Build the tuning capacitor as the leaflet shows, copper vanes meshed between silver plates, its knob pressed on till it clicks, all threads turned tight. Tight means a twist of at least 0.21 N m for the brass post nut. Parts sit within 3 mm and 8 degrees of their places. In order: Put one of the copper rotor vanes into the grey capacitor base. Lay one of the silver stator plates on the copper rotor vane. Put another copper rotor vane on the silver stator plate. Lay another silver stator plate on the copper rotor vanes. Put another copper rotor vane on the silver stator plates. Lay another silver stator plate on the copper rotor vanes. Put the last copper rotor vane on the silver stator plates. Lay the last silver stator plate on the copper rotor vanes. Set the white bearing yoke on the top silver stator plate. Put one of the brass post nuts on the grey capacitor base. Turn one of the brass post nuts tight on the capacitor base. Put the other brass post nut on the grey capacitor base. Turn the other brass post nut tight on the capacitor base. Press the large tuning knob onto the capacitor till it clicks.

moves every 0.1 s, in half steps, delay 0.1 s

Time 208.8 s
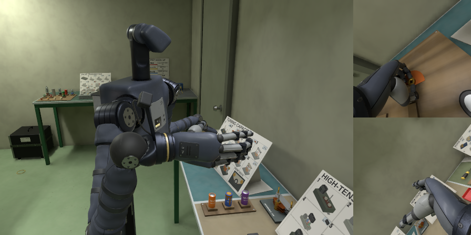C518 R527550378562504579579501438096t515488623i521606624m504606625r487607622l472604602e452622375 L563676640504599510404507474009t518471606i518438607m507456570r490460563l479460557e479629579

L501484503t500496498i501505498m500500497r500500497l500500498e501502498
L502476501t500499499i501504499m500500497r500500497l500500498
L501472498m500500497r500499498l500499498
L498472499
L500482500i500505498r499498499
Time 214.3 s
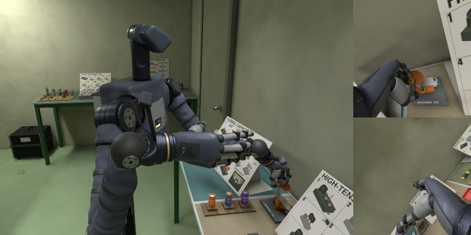C518 R528550378562504579579502438096t515488623i521606624m504606625r487607622l472604602e452622375 L610648466511599490411505455009t517470607i518438608m507455564r490457557l478458552e537626523

hold
hold
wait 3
L499498502
hold
L499498502502500501500
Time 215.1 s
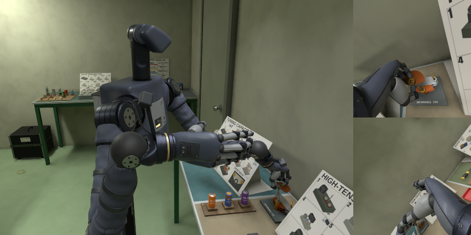C518 R528550378562504579579501438096t515488623i521606624m504606625r487607622l472604602e452622375 L610650466511599489411505455009t517470607i518438608m507455564r490457557l478458552e537626523

hold
hold
L498514496499496497500
L495526492497494493500
L493532493499494494500
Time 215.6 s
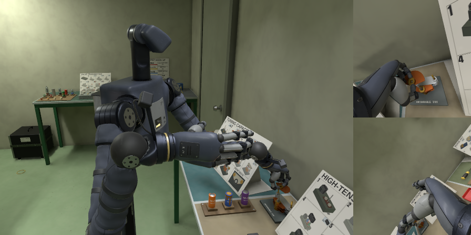C518 R528550379562504579579501438096t515488623i521606624m504606625r487607622l472604602e452622375 L610652465512599490412506453009t517470607i518438608m507455564r490457557l478458552e536626522

L496530495499496497500
L498526496499498497500
L498520499
L499510502
hold
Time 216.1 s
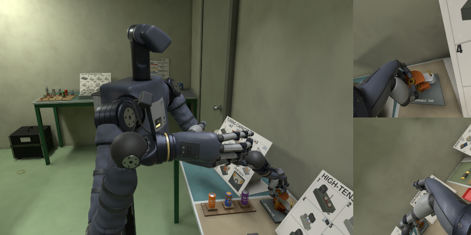C518 R528550378562504579579502438096t515488623i521606624m504606625r487607622l472604602e452622375 L609659464515598490413508451009t517470607i518438608m507455564r490457557l478458552e533628522

hold
hold
L500514500
L503528499501502503500t500499499
L501532498
L500528500500502500500i500504498e498500506
